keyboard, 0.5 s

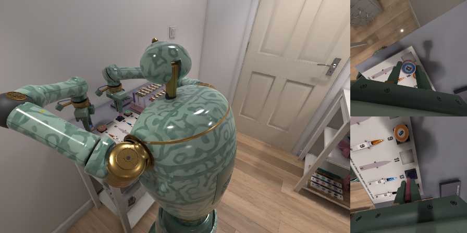R -289 539 788, 0 100 0, -82 0 58, 11. L -399 545 646, 0 100 0, -22 0 97, 36. Base. Camera 625, 2 59 81, 100 -3 0

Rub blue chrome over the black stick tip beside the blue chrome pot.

R> d33 f15 s23 x11 L> x14
